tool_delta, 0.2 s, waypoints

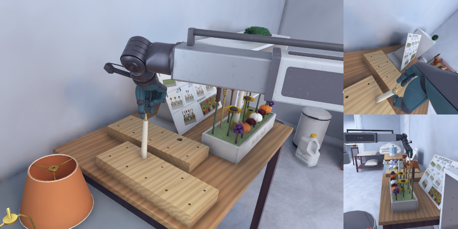R -48 370 795, 0 100 0, 32 0 95, 30, tips 15 25 122, 24 70 123, 7 70 123, -9 31 79, -18 32 70. Base. Camera 579, 4 42 90, 100 -9 0

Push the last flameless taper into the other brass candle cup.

R499500527500500500498t500501500i500500500m500498500r500500500l500500501 B500500500
